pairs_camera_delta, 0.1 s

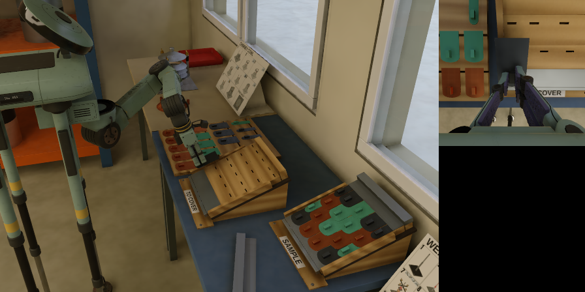R -77 48 1590, 33 76 56, 28 49 -83, 11. Base. Camera 942, 0 -86 -50

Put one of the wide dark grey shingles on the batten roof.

position x=-3 y=+22 z=-4 rotation rx=-0.2 ry=+0.0 rz=+0.1 grip=-11
